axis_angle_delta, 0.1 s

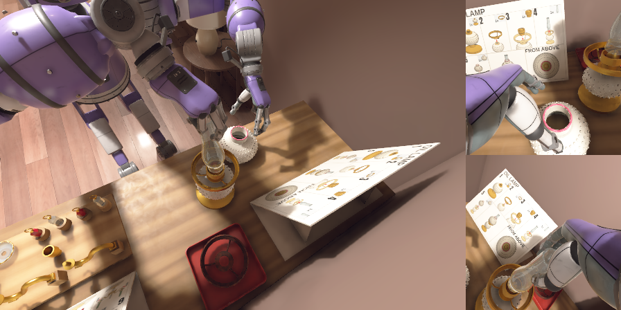R 547 78 314, 16 6 -99, 94 31 17, 29, tips 16 24 124, 23 67 125, 5 68 125, -10 42 56. L 488 266 144, 3 -42 -91, -100 -7 1, 94, tips 15 8 124, 24 -102 126, 7 -102 125, -10 -40 66. Camera 778 -81 672, -36 38 -85, 65 76 7

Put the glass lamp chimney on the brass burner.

right position: -0.1 0.0 -0.1; rotation: -0.20 -0.98 0.06 0.3; gripper: 1.4; thumb: 0.1 2.5 -0.8; index: -0.2 -1.3 -0.3; middle: 0.0 -1.4 -0.5; ring: 0.0 0.0 0.0
left position: 0.0 0.0 0.0; thumb: 0.0 0.0 0.0; index: 0.0 0.1 0.0; middle: 0.0 0.0 0.0; ring: 0.0 0.0 0.0
